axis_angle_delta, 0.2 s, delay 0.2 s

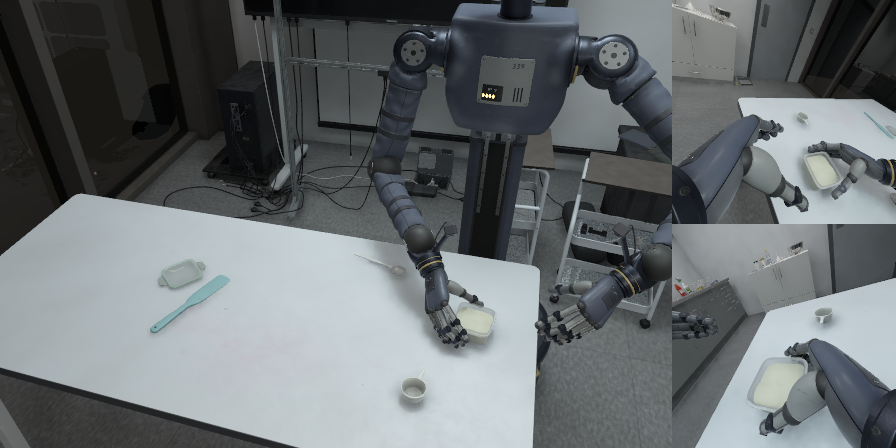R 549 10 32, 14 81 -57, 99 -17 0, 96, tips 15 -12 123, 21 106 124, 4 107 125, -13 107 122, -28 105 102. L 569 155 128, -14 -81 -57, -99 17 0, 96, tips 15 12 123, 21 -106 124, 4 -106 125, -13 -107 122, -28 -104 102. Camera 1486 27 964, -76 -27 -59, -30 95 -4

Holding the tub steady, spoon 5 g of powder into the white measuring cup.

right position: -0.3 -1.5 2.8; thumb: 0.0 0.0 0.0; index: 0.0 0.0 0.0; middle: 0.0 0.0 0.0; ring: 0.0 0.0 0.0; little: 0.0 0.0 0.0
